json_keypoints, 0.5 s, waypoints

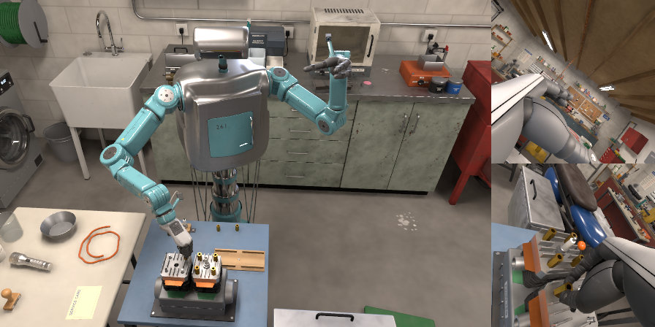R 558 -321 989, 0 0 -100, 94 35 0, 2, tips 13 34 124, 17 58 126, 7 45 70. L 512 151 1552, 27 -96 5, -92 -28 -27, 96, tips 15 12 123, 21 -106 124, 4 -106 125. Base. Camera 1383 -418 2015, -73 28 -62, 36 93 0
{"right": {"points": [558.0, -320.4, 1109.2, 547.8, -324.6, 989.2, 568.1, -317.0, 989.2], "thumb": [13.0, 34.4, 124.2], "index": [17.4, 57.7, 125.6], "middle": [6.6, 44.5, 69.9]}, "left": {"points": [479.3, 266.8, 1545.7, 458.3, 135.5, 1536.6, 565.5, 167.5, 1567.4], "thumb": [15.1, 11.9, 123.1], "index": [21.2, -105.6, 124.3], "middle": [4.1, -106.1, 125.3]}, "base": [0.0, 0.0, 0.000]}

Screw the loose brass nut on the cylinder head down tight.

{"right": {"points": [557.7, -320.2, 1109.4, 544.0, -325.7, 989.4, 571.2, -315.5, 989.3], "thumb": [11.6, 30.3, 124.3], "index": [19.6, 63.2, 125.6], "middle": [6.6, 44.4, 69.3]}, "left": {"points": [478.8, 266.4, 1545.9, 458.0, 135.1, 1536.9, 565.1, 167.2, 1567.8]}, "base": [-0.3, 0.4, 0.000]}
